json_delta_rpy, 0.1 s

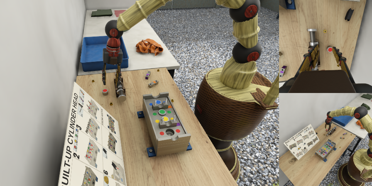R 724 -84 112, 14 -1 -99, 99 6 14, 53. Base. Camera 722 709 659, -15 -76 -63, -98 18 1

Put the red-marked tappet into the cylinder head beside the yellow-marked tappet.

{"arm": {"position": {"x": 7.7, "y": -8.7, "z": -6.5}, "rotation": {"roll": 0.3, "pitch": 1.8, "yaw": -0.5}, "grip": 0.42}}
